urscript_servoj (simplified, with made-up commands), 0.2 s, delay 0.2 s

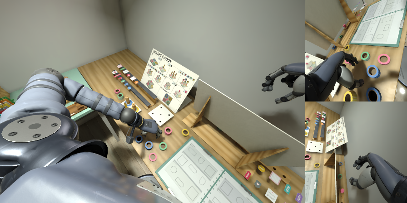R joints 95 54 -75 110 85 -72 23, 529 -171 442, 0 0 -100, 82 57 0, 35, tips 15 22 124, 24 72 125, 7 71 125, -10 40 66, -22 39 60. L joints 60 65 -111 121 31 -23 25, 338 177 70, 0 0 -100, -50 87 0, 53, tips 15 -13 124, 24 -80 125, 6 -81 125, -10 -40 66, -21 -39 60. Torso joints 842. Base. Head 30 52. Camera 115 38 727, 53 31 -79, 50 -87 0
right: servoj([1.6571, 0.9491, -1.3129, 1.9253, 1.4851, -1.2618, 0.3987])
right: rq_move(163)
right: set_thumb([0.015, 0.022, 0.124])
right: set_index([0.024, 0.072, 0.125])
right: set_middle([0.007, 0.071, 0.125])
right: set_ring([-0.010, 0.040, 0.066])
right: set_little([-0.022, 0.039, 0.060])
left: servoj([1.0423, 1.1292, -1.9409, 2.1198, 0.5453, -0.4089, 0.4315])
left: rq_move(114)
left: set_thumb([0.015, -0.013, 0.124])
left: set_index([0.024, -0.080, 0.125])
left: set_middle([0.006, -0.081, 0.125])
left: set_ring([-0.010, -0.040, 0.066])
left: set_little([-0.021, -0.039, 0.060])
set_torso([0.842])
set_base([0.000, 0.000, 0.0000])
set_head([0.5253, 0.9085])

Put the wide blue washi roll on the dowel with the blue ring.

right: servoj([1.6572, 0.9484, -1.3129, 1.9260, 1.4846, -1.2618, 0.3999])
right: rq_move(164)
right: set_little([-0.021, 0.039, 0.059])
left: servoj([1.4616, 1.0511, -2.3644, 2.1644, 1.1958, -0.2837, -0.3592])
left: rq_move(113)
left: set_thumb([0.015, -0.012, 0.124])
set_base([0.000, 0.000, -0.0001])
set_head([0.5227, 0.9085])
